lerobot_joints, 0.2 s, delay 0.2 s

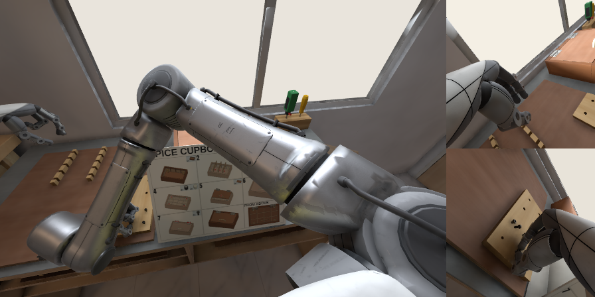R joints 102 7 -109 108 73 -90 136, 502 81 34, -9 -29 -95, 95 -31 0, 0, tips 18 41 122, 19 62 124, 7 47 77, -11 44 68. L joints 59 44 -23 85 84 -74 -7, 763 195 261, 0 -29 -96, -66 71 -22, 24, tips 15 -30 134, 26 -70 135, 6 -70 136, -11 -44 71. Torso joints 684. Base. Head -30 41. Camera 129 -40 591, 65 -38 -66, -50 -87 0
{"right_j1.pos": 102.0, "right_j2.pos": 7.2, "right_j3.pos": -109.2, "right_j4.pos": 108.1, "right_j5.pos": 72.9, "right_j6.pos": -89.9, "right_j7.pos": 136.3, "right_grip.pos": 0, "right_thumb_x.pos": 18.1, "right_thumb_y.pos": 40.7, "right_thumb_z.pos": 122.0, "right_index_x.pos": 18.9, "right_index_y.pos": 62.5, "right_index_z.pos": 123.8, "right_middle_x.pos": 6.7, "right_middle_y.pos": 46.8, "right_middle_z.pos": 76.8, "right_ring_x.pos": -11.0, "right_ring_y.pos": 43.6, "right_ring_z.pos": 68.0, "left_j1.pos": 59.3, "left_j2.pos": 44.3, "left_j3.pos": -23.2, "left_j4.pos": 84.6, "left_j5.pos": 84.3, "left_j6.pos": -74.5, "left_j7.pos": -6.6, "left_grip.pos": 23, "left_thumb_x.pos": 15.2, "left_thumb_y.pos": -29.9, "left_thumb_z.pos": 133.8, "left_index_x.pos": 26.1, "left_index_y.pos": -70.4, "left_index_z.pos": 135.5, "left_middle_x.pos": 6.5, "left_middle_y.pos": -70.3, "left_middle_z.pos": 135.6, "left_ring_x.pos": -10.6, "left_ring_y.pos": -43.7, "left_ring_z.pos": 71.2, "t1.pos": 684.1, "forward.pos": 0.0, "left.pos": 0.0, "turn_left.pos": 0.0, "pan.pos": -30.1, "tilt.pos": 41.1}

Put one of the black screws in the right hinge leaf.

{"right_j1.pos": 103.2, "right_j2.pos": 8.2, "right_j3.pos": -107.9, "right_j4.pos": 109.1, "right_j5.pos": 74.0, "right_j6.pos": -90.6, "right_j7.pos": 135.8, "right_grip.pos": 0, "right_thumb_x.pos": 18.0, "right_thumb_y.pos": 42.4, "right_thumb_z.pos": 121.3, "right_index_x.pos": 19.2, "right_index_y.pos": 61.1, "right_index_z.pos": 123.2, "right_middle_x.pos": 6.6, "right_middle_y.pos": 46.7, "right_middle_z.pos": 76.7, "right_ring_x.pos": -11.0, "right_ring_y.pos": 43.6, "right_ring_z.pos": 67.9, "left_j1.pos": 59.3, "left_j2.pos": 44.3, "left_j3.pos": -23.2, "left_j4.pos": 84.6, "left_j5.pos": 84.3, "left_j6.pos": -74.5, "left_j7.pos": -6.6, "left_grip.pos": 23, "left_thumb_x.pos": 14.9, "left_thumb_y.pos": -30.1, "left_thumb_z.pos": 133.8, "left_index_x.pos": 26.1, "left_index_y.pos": -70.4, "left_index_z.pos": 135.5, "left_middle_x.pos": 6.4, "left_middle_y.pos": -70.3, "left_middle_z.pos": 135.6, "left_ring_x.pos": -10.6, "left_ring_y.pos": -43.7, "left_ring_z.pos": 71.3, "t1.pos": 684.1, "forward.pos": 0.1, "left.pos": 0.2, "turn_left.pos": 0.0, "pan.pos": -30.0, "tilt.pos": 41.1}
